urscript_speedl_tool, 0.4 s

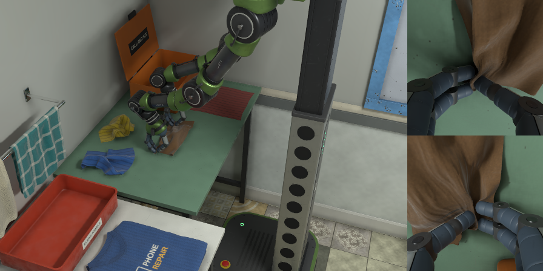R -119 1386 1919, -2 100 1, -94 -2 34, 1, tips 0 -9 143, 12 9 144, -12 9 145. L -186 1386 1728, -2 100 1, 94 2 -34, 0, tips 0 7 142, 12 -9 145, -12 -8 144. Base. Camera 1401, 1 60 80, 100 -1 0

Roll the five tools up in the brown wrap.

speedl(in_tool([-0.001, -0.005, -0.001, 0.00, 0.00, 0.00]), a=5) # right
rq_move(254) # right
set_thumb([0.000, 0.044, -0.026]) # right
set_index([0.000, -0.035, -0.017]) # right
set_middle([0.000, -0.037, -0.018]) # right
speedl(in_tool([0.000, 0.006, 0.001, 0.00, 0.00, 0.00]), a=5) # left
rq_move(255) # left
set_thumb([0.000, -0.029, -0.015]) # left
set_index([0.000, 0.025, -0.011]) # left
set_middle([0.000, 0.025, -0.010]) # left
set_base([0.000, 0.000, 0.000])
